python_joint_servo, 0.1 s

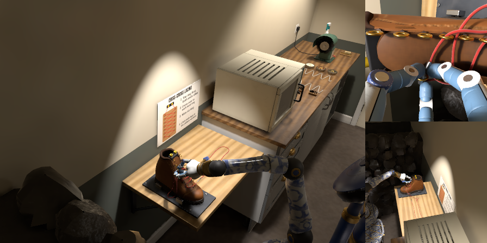R joints 40 20 70 92 -70 47 -89, 668 60 975, 81 -17 -56, -42 50 -76, 13, tips 0 -10 146, 8 6 147, -20 12 147. Torso joints 256. Base. Camera 121 1125 2038, 38 -75 -54, -87 -48 5
arm.servo_j([0.702, 0.353, 1.219, 1.598, -1.219, 0.820, -1.553])
arm.gripper.move(0.013)
arm.move_thumb(0.000, -0.010, 0.146)
arm.move_index(0.008, 0.006, 0.147)
arm.move_middle(-0.020, 0.012, 0.147)
torso.move(0.256)
base.move(0.000, 0.000, 0.000)

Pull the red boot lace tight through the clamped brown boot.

arm.gripper.move(0.016)
arm.move_thumb(0.000, -0.009, 0.147)
arm.move_index(0.010, 0.004, 0.147)
arm.move_middle(-0.025, 0.015, 0.147)
